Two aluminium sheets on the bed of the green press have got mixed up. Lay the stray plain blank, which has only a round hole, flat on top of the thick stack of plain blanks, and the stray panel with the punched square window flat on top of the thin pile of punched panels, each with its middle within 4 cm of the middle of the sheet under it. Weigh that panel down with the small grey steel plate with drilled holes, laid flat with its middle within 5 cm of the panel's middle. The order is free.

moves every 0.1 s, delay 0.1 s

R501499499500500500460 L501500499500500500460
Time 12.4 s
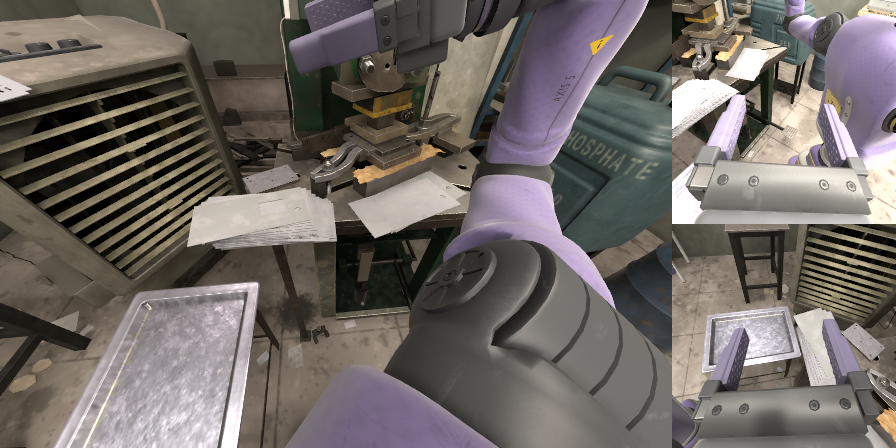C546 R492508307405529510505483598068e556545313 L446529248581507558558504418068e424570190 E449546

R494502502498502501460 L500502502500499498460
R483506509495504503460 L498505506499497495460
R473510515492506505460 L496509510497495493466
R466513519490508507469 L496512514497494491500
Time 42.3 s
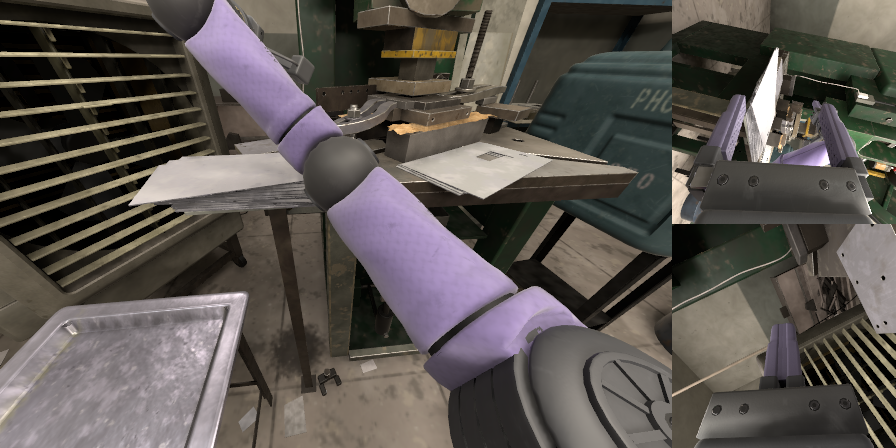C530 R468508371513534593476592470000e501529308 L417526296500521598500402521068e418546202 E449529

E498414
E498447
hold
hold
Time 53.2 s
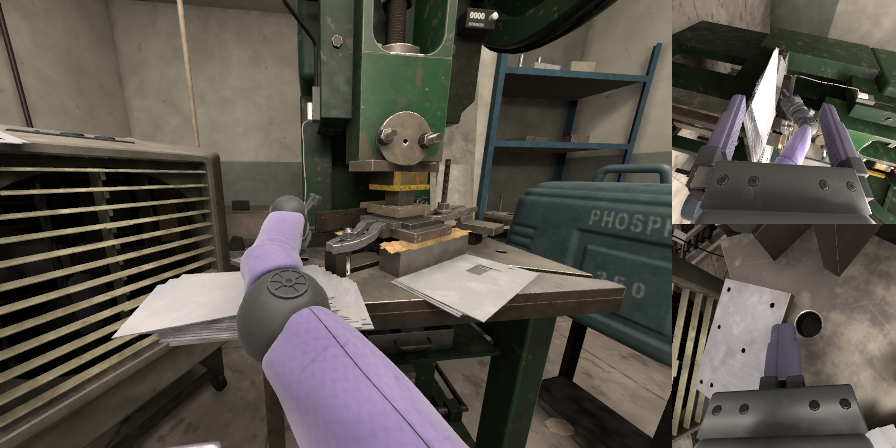C512 R474545387491562578592535483000e488530296 L416532294499521598500402521068e419552200 E448512

R482490490499505517500
R478491490498504517500
R475492491498504518500
R474492491499503518500
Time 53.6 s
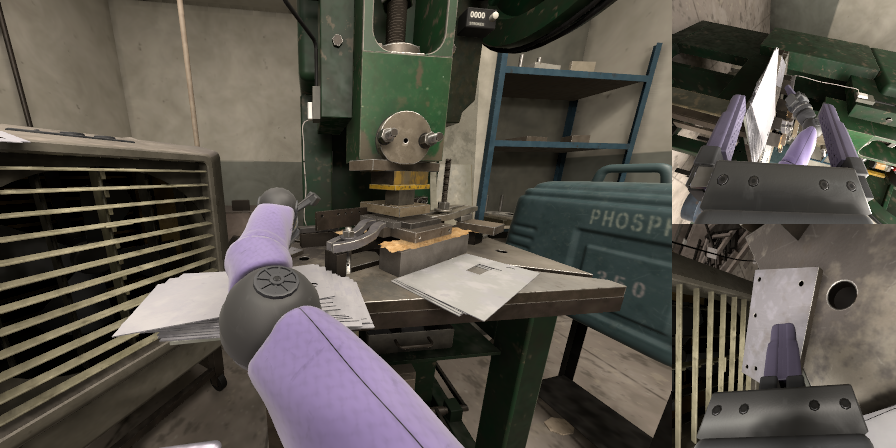C512 R464541384481560578578557475000e487528294 L416532294499521598500402521068e419552200 E448512

R475492490499503517500
R475491490499503517500
R475491491499503518500
R477492492498503518500
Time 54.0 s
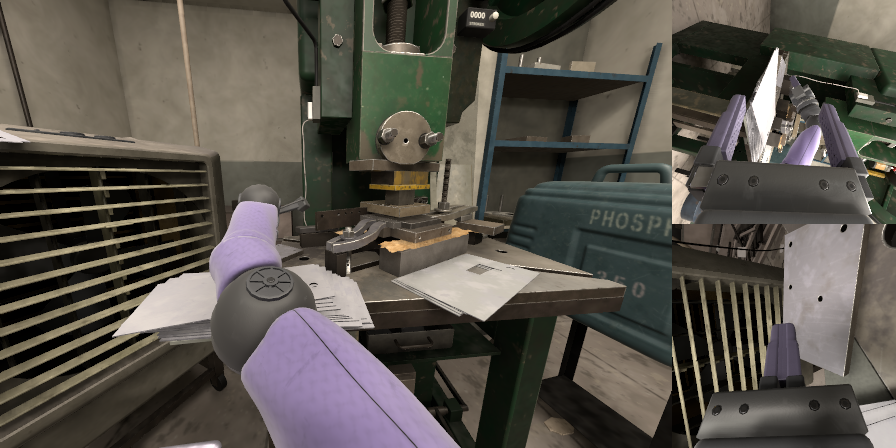C512 R452537381469555578559575471000e486528293 L416532294499521598500402521068e419552200 E448512

R478493492498503518540
R481495493499503518540
R484497494499503517540
R488499496498504517540
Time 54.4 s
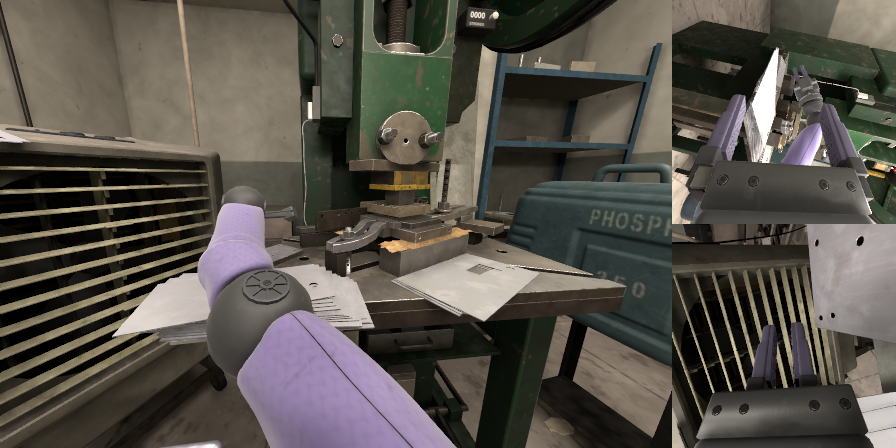C512 R442535379459547579536587466028e485529292 L416532294499521598500402521068e419552200 E448512

R490501498498504518540
R492501498499503518500
R493501498499503517500
R493501498499503514500
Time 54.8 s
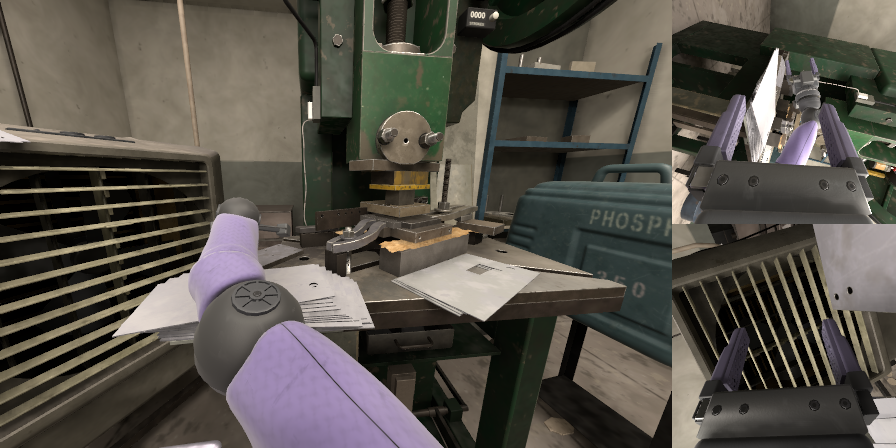C512 R437535379453537580509592463068e483531291 L416532294499521598500402521068e419552200 E448512

R495501498499502511500
R499500497500501506500
hold
hold
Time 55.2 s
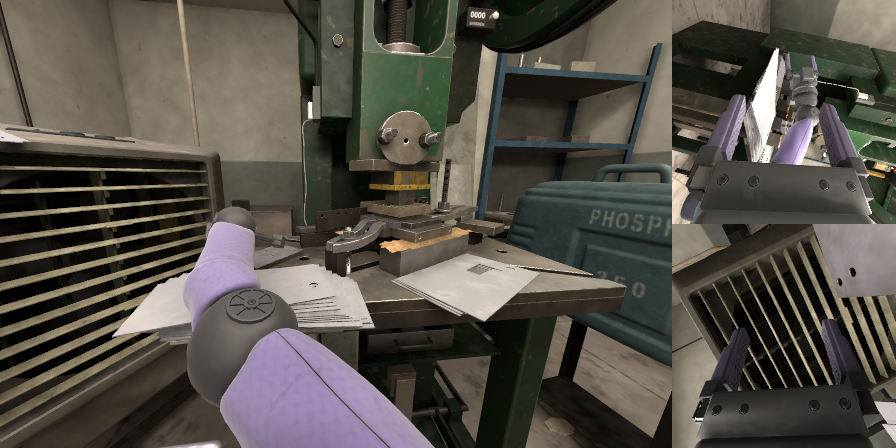C512 R435536379451532581499593462068e482532291 L416532294499521598500402521068e419552200 E448512

R503500497500500500500
hold
R503501498
R502506501
R500512503500501500500
R499517505
R499519505499501500500
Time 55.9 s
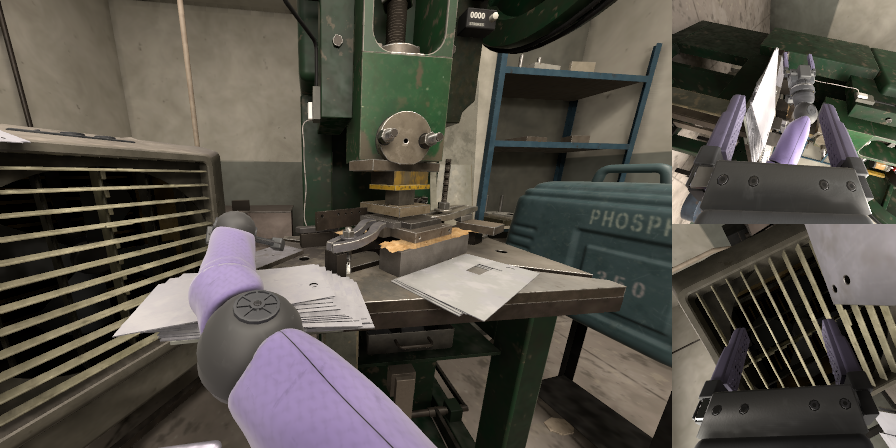C512 R434539381451533581499593462068e484535294 L416532294499521598500402521068e419552200 E448512

R502518504499502500500
R507514502500503500500
R511508501500505500500
R514504501500508501500
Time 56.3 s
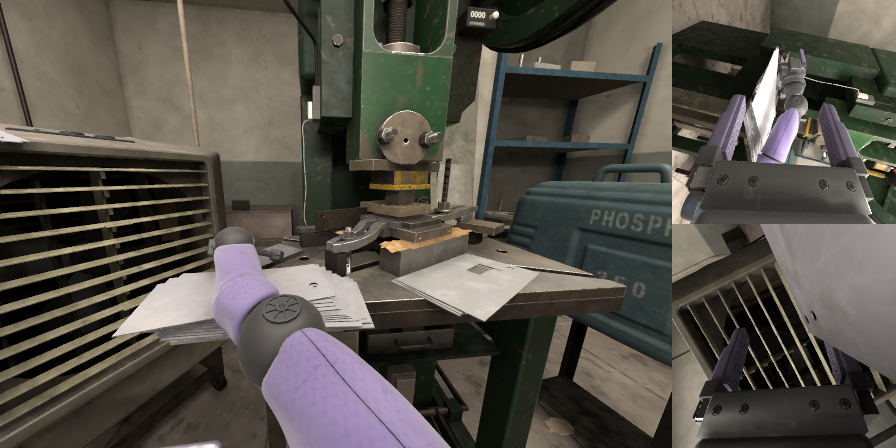C512 R434547384455534583497592461068e487539298 L416532294499521598500402521068e419552200 E448512

R515502502500508500500
R514500501501507500500
R511496498503505500500
R507490496505503499500
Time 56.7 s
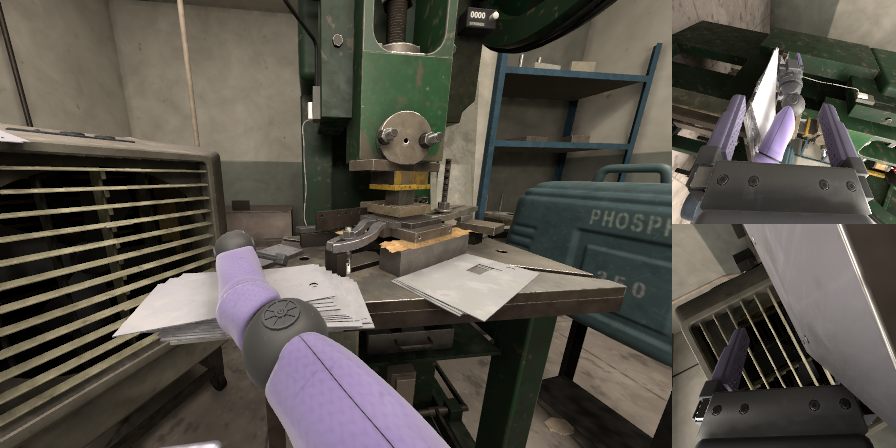C512 R438547387464533587493592463068e486540298 L416532294499521598500402521068e419552200 E448512

R506484495508502499500
R506481493510502499500
R505481493511502498500
R506482493510502498495
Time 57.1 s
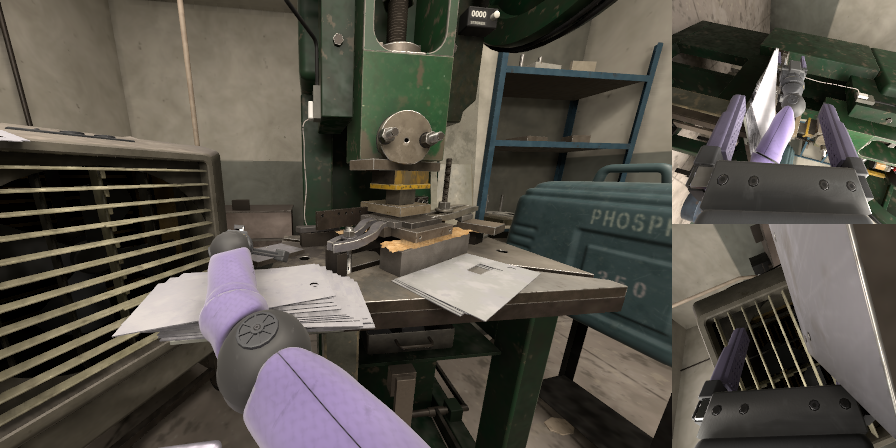C512 R439541386468522592493597475068e483541294 L416532294499521598500402521068e419552200 E448512

R512489491504506497500e494500490
R518495488498510496490
R521499487496512495500
R522502488496512495494
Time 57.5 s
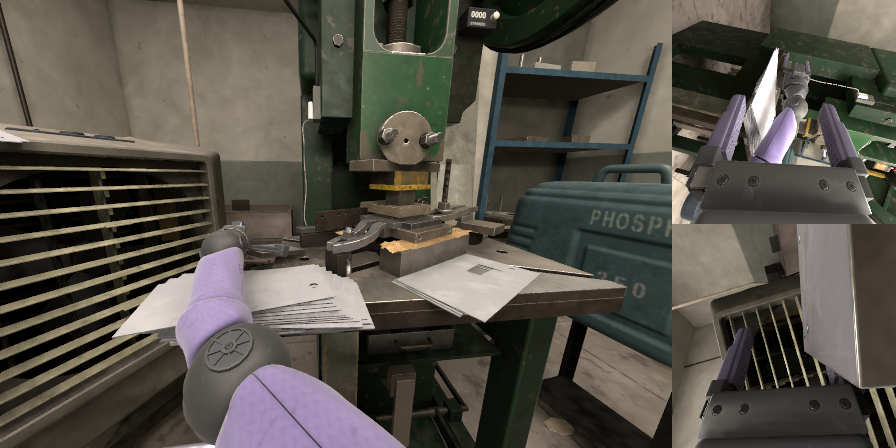C512 R443538384479519596496598479060e479541288 L416532294499521598500402521068e419552200 E448512

R523502489497512495500
R523502489497513495494
R523502490497513495500
R524501491498513495494
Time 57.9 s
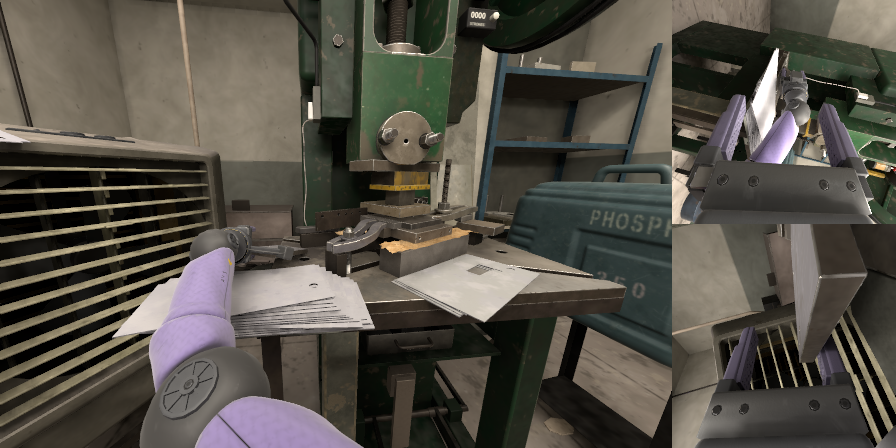C512 R451540380499524597499597476050e477543284 L416532294499521598500402521068e419552200 E448512

R524501492499513495500
R523501493499512495483
R516499496496508499500
R508496497494504502483
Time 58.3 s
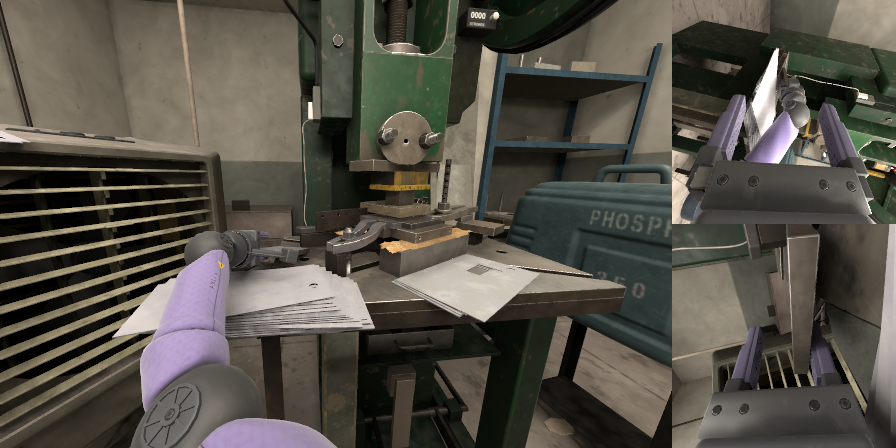C512 R460541378517526595501596473030e476545284 L416532294499521598500402521068e419552200 E448512

R504496498493502502500
R503497498494500501483
R503498497496500500500
hold
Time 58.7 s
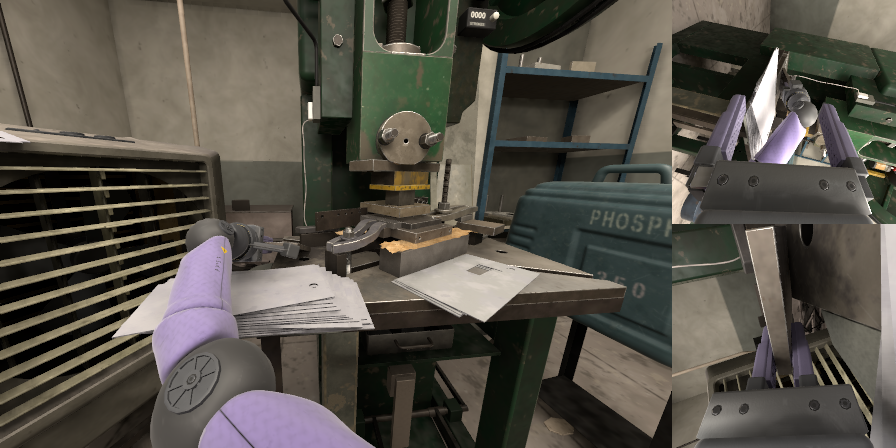C512 R461540378518537591497593463012e478540287 L416532294499521598500402521068e419552200 E448512

hold
hold
hold
R506493495497499499500
R510487494493499500500
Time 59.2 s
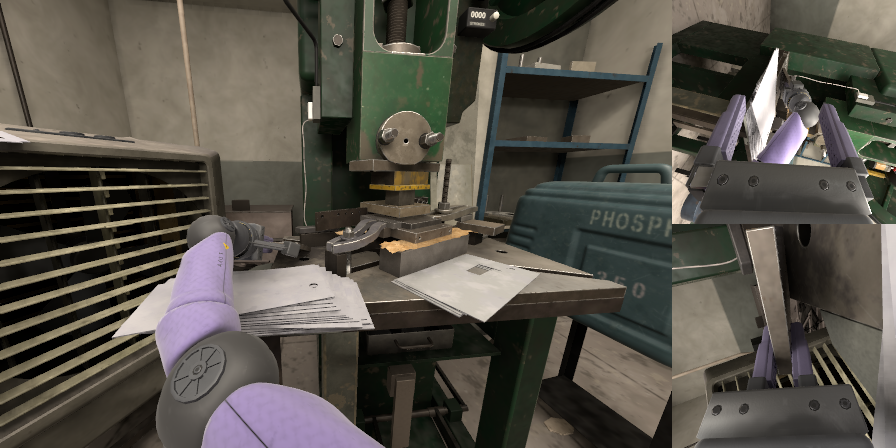C512 R461540378518538591497592462012e479539287 L416532294499521598500402521068e419552200 E448512

R512482492493500500500
R513477490495501499500
R514471488498501499500
R514463486
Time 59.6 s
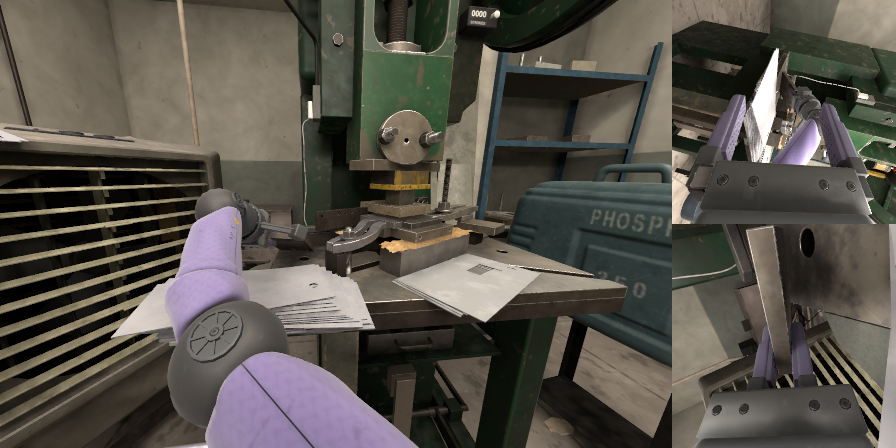C512 R465533375517551585495586449012e482530288 L416532294499521598500402521068e419552199 E448512

R516460484503501499500
R519459483503502498500
R521458482503503498500
R523456481503503498500e508481495
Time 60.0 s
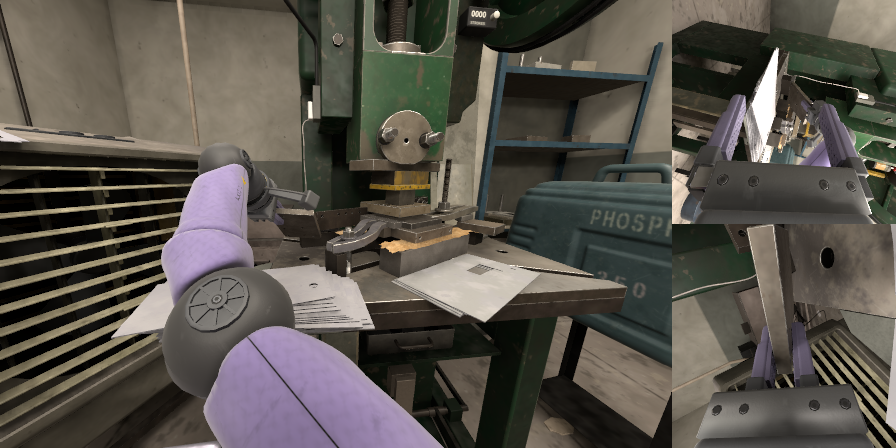C512 R472518369519552583494585448017e484522285 L416532294499521598500402521068e419552199 E448512

R525459480503505498500e508483494
R529463479504507498500e506487494
R535472479503510498500e502495492
R541479479503513499500e499499492
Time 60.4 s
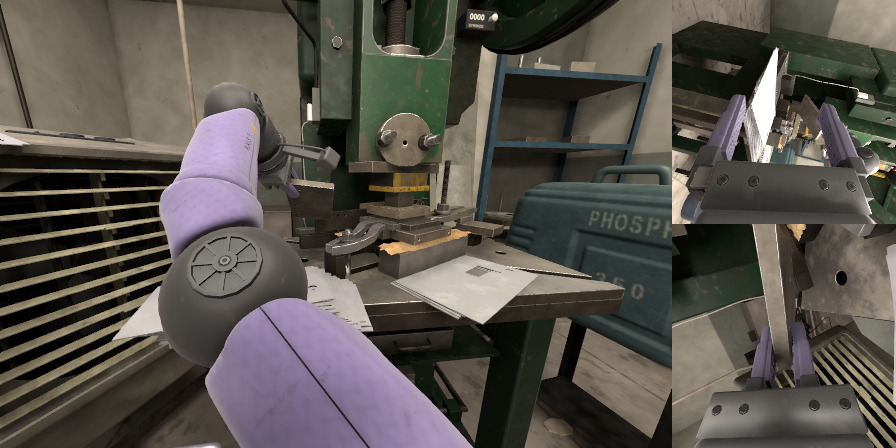C512 R483504362525552581489585449013e486515282 L416533294499521598500402521068e419552200 E448512

R546484478503515499500e496503492
R549489477503517498500e494506493
R551490477503518498500e495506495
R550492477503518498500e497504498
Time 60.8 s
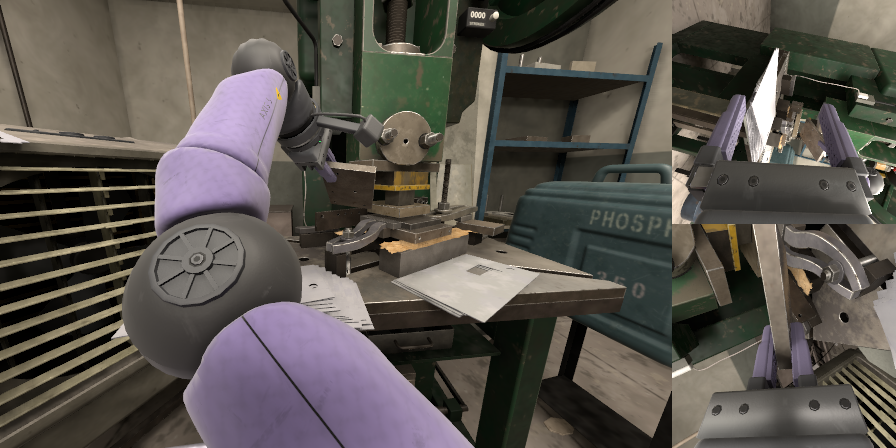C512 R504499353544552573477585453012e484515279 L416533294499521598500402521068e419552200 E448512

R549495479503516497500
R548501482502514497500e496512508
R547508487502512498500
R545514492502510498500
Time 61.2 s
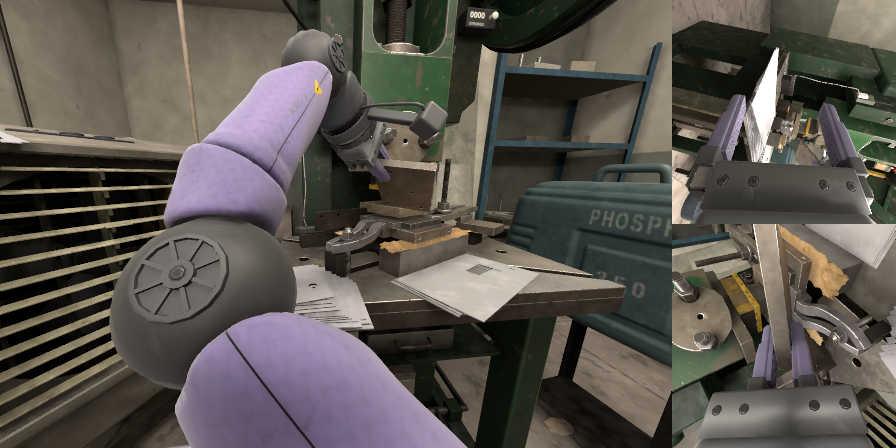C512 R525500345560552561467585459012e484517281 L416533294499521598500402521068e419552200 E448512

R542519497502507497500
R539522501502506497500
R535524507501506497500
R532523513501505497500
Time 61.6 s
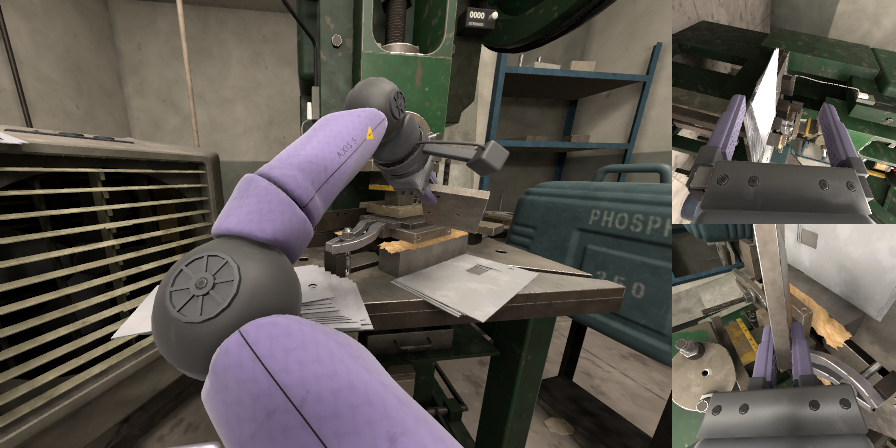C512 R543511345565553555463585463012e485520286 L416533294499521598500402521068e418552200 E448512

R529523517501504498500
R526522519501504498500e510513521
R523520519501504498500e511513520
R520517516501504498500e510514518
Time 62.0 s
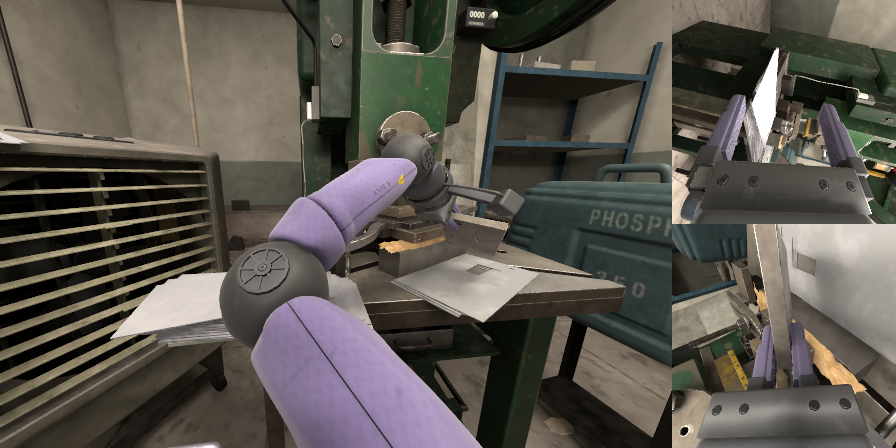C512 R556524354568554550459584464012e490523295 L416533294499521598500402521068e418552199 E448512

R515512511e508513515
R510507507501502497500e504511509
R504501503
hold
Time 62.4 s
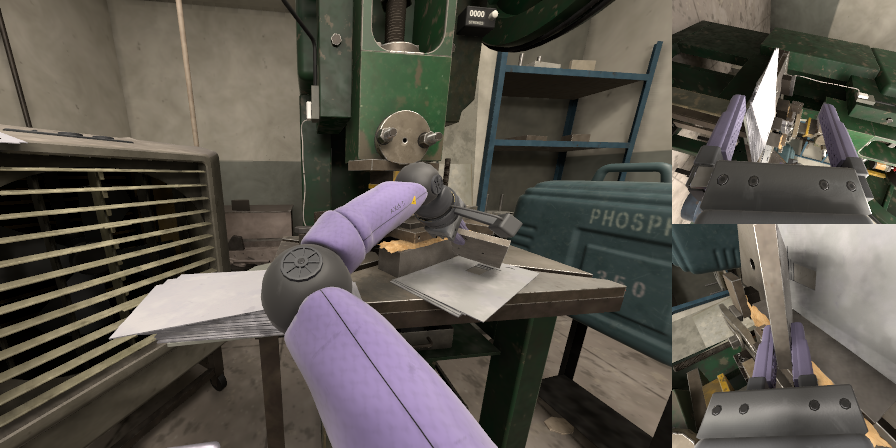C512 R562530359569555547457583464012e494525299 L416532294499521598500402521068e418552199 E448512

R500495498
R500495498502500496500
hold
R500495498502500496500
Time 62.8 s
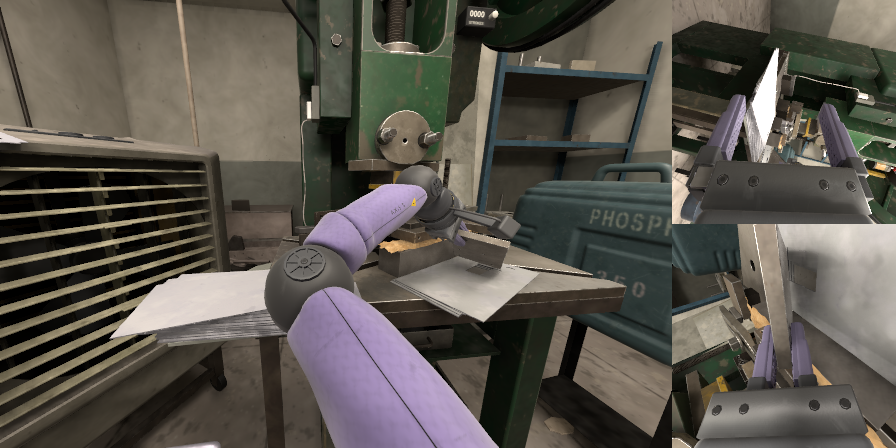C512 R562530359570554547458584465012e493526299 L416532294499521598500402521068e418552199 E448512

hold
hold
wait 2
R499495498
R499495499
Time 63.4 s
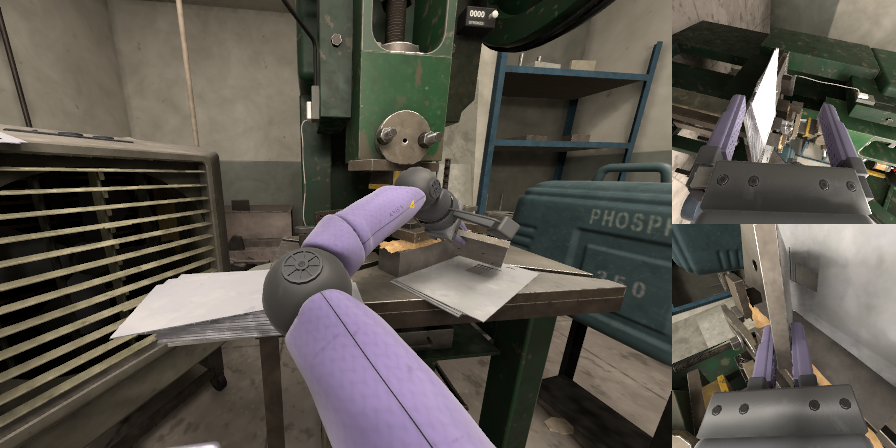C512 R562530359570554547459584465012e493526299 L416532294499521598500402521068e418552199 E448512

R499495499
R500496498502500497500
hold
R500495498501500497500
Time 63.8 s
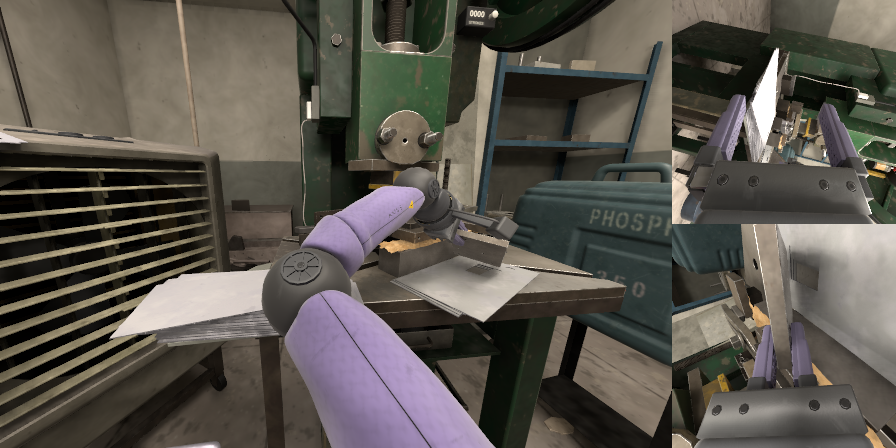C512 R562530359570553548459585466012e493526299 L416532294499521598500402521068e418552199 E448512

R500495495501501497500
R501496490501503497500
R501498488501503497500
R501500491501502497500
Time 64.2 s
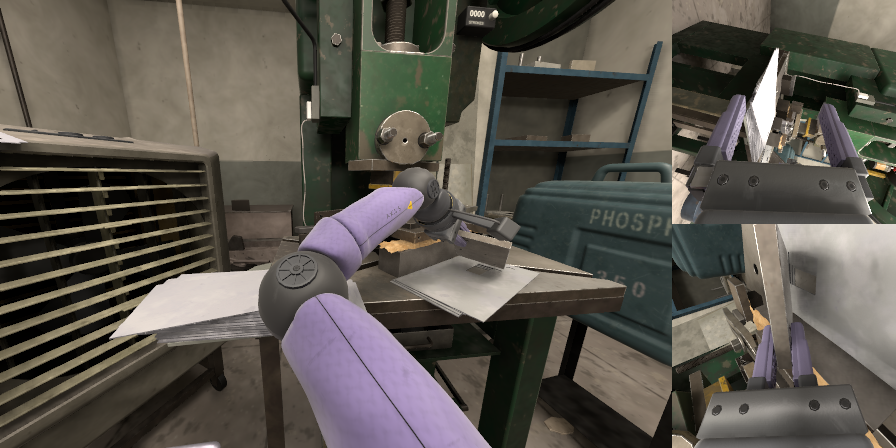C512 R562531356572553545459585467012e492527299 L416532294499521598500402521068e418552199 E448512

R501501495501501496500
R499502498499501494500
R497503500497500493500
R496502501497499492500
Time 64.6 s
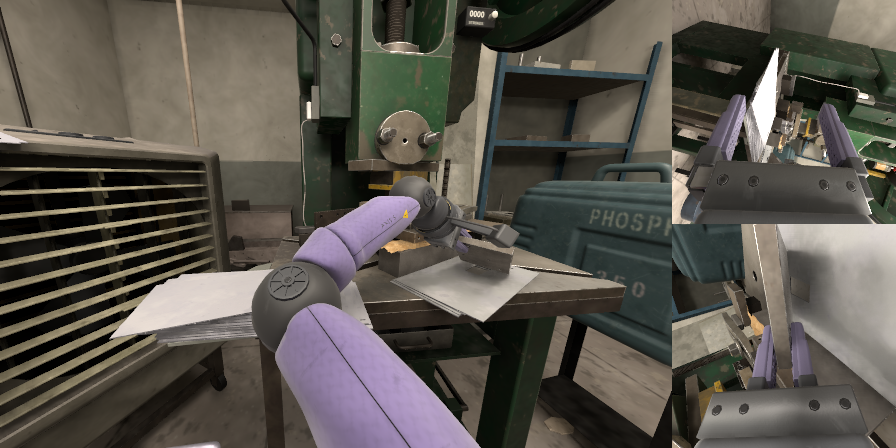C512 R561533356575551542462585464012e490531299 L416532294499521598500402521068e418552199 E448512

R498502501497500497514
R500499500498500500500
R500501498499500500524
R498506496
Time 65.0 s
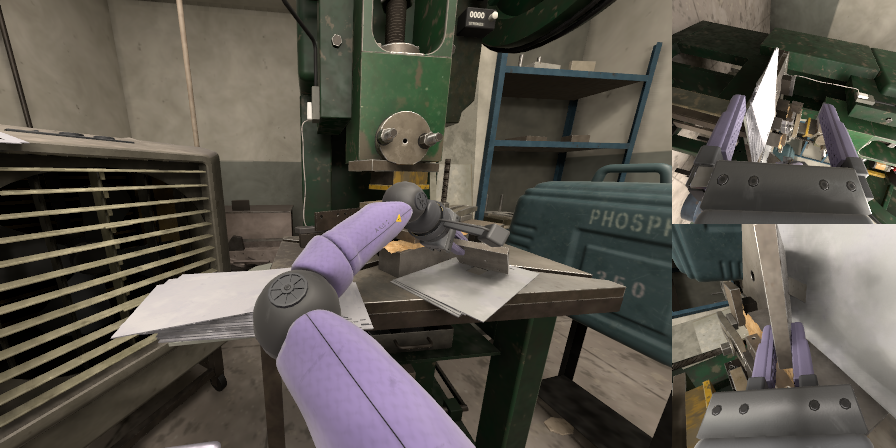C512 R561535357576551540464585461029e491532300 L416533294499521598500402521068e418552200 E448512

R498511495499500500517
R498512495499500501500
R498511496497500503509
R499510497495500505500
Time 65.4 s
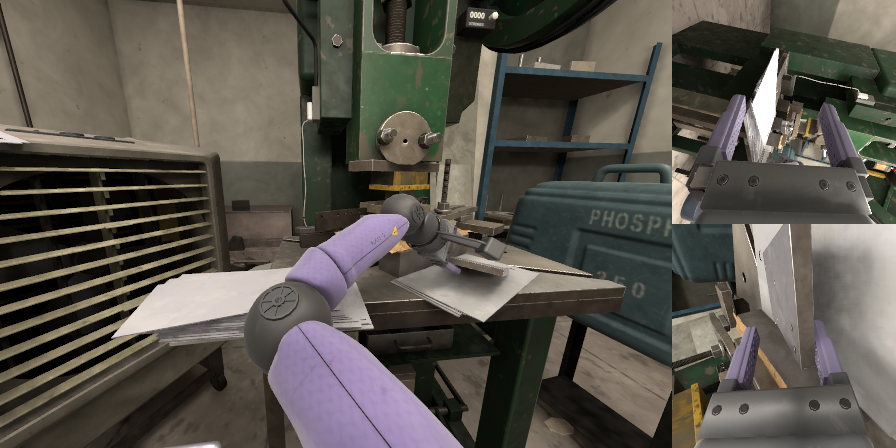C512 R560540356575553539463583459058e489535299 L416533294499521598500402521068e419552200 E448512

R499506498493500507506
R498501498490500509500
R496499497491499508500
R495498496494500505500
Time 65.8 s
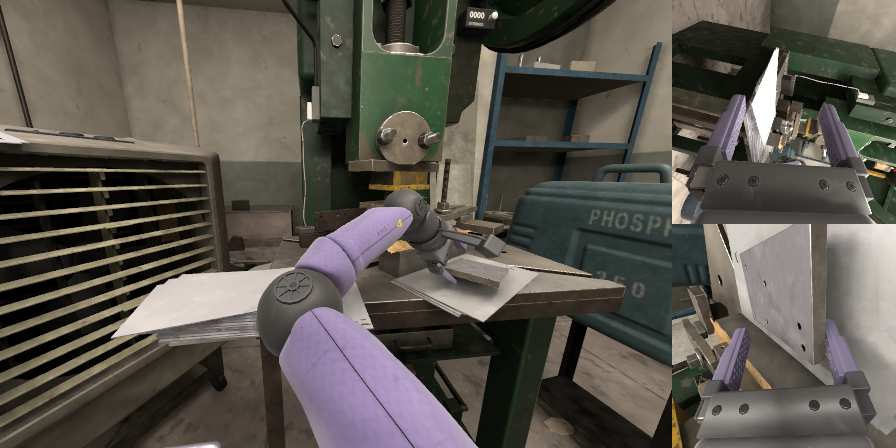C512 R559543355568565532454573450065e492531301 L416532294499521598500402521068e418552200 E448512

R494498495496500503500
R492498495
R492498494499500501500
R492498494498500502500
